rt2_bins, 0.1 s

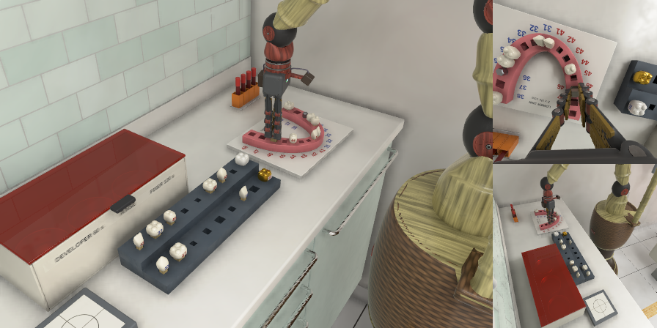R 558 -98 72, 0 0 -100, -26 97 0, 15. Camera 30 828 710, 45 -68 -58, -83 -56 0

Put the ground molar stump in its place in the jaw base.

0 128 128 125 128 128 128 255
